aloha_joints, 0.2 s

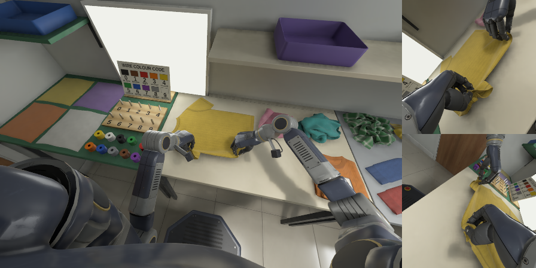R joints 44 48 -77 81 80 -78 -63, 450 -100 802, -4 -1 -100, -3 100 0, 0, tips 16 51 119, 19 60 126, 3 56 123, -13 53 122, -28 54 109. L joints 55 -4 -56 118 9 -81 -20, 411 139 821, 0 1 -100, -93 37 0, 0, tips 17 -52 118, 25 -60 126, 4 -54 124, -12 -51 122, -27 -53 109. Torso joints 560. Base. Head 11 55. Camera 103 13 1411, 56 11 -82, 20 -98 0
[0.958, -0.073, -0.986, 2.055, 0.159, -1.410, -0.351, 0.00, 0.017, -0.052, 0.118, 0.025, -0.060, 0.126, 0.004, -0.054, 0.124, -0.012, -0.051, 0.122, -0.027, -0.053, 0.109, 0.764, 0.839, -1.341, 1.412, 1.396, -1.357, -1.100, 0.00, 0.016, 0.051, 0.119, 0.019, 0.060, 0.126, 0.003, 0.056, 0.123, -0.013, 0.053, 0.122, -0.028, 0.054, 0.109, 0.560, 0.000, 0.000, 0.000, 0.197, 0.958]

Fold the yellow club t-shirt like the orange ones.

[0.900, 0.125, -1.043, 2.021, 0.205, -1.464, -0.126, 0.00, 0.020, -0.076, 0.103, 0.019, -0.034, 0.114, 0.005, -0.044, 0.119, -0.012, -0.051, 0.122, -0.027, -0.053, 0.109, 0.718, 0.876, -1.307, 1.356, 1.438, -1.388, -1.095, 0.00, 0.021, 0.076, 0.103, 0.020, 0.035, 0.114, 0.005, 0.047, 0.119, -0.013, 0.053, 0.122, -0.028, 0.054, 0.109, 0.560, 0.000, 0.000, 0.000, 0.197, 0.958]
